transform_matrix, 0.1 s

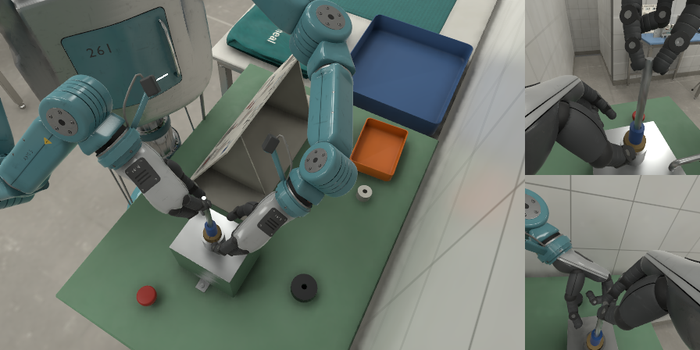R 494 0 285, 2 47 -88, 100 -3 0, 0, tips 15 37 124, 18 56 126, 6 45 63. L 519 21 188, -51 -40 -76, -62 79 0, 29, tips 15 -16 124, 15 -77 125, 6 -43 74. Base. Camera 798 -51 840, -46 24 -85, 48 88 -1
right matrix: 0.022 1.000 0.017 0.494 0.883 -0.028 0.469 0.000 0.469 0.005 -0.883 0.285; gripper: 0.000; thumb: 0.015 0.037 0.124; index: 0.018 0.056 0.126; middle: 0.006 0.045 0.063
left matrix: -0.600 -0.615 -0.511 0.519 -0.469 0.788 -0.398 0.021 0.648 0.000 -0.762 0.188; gripper: 0.029; thumb: 0.015 -0.016 0.124; index: 0.015 -0.077 0.125; middle: 0.006 -0.043 0.074
base: 0.000 0.000 0.000

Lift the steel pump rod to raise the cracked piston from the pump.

right matrix: 0.022 1.000 0.017 0.494 0.882 -0.027 0.470 0.000 0.470 0.004 -0.883 0.286; thumb: 0.019 0.051 0.119; index: 0.019 0.041 0.120
left matrix: -0.600 -0.616 -0.510 0.519 -0.470 0.787 -0.399 0.021 0.648 0.001 -0.762 0.188; index: 0.015 -0.078 0.125; middle: 0.006 -0.044 0.074
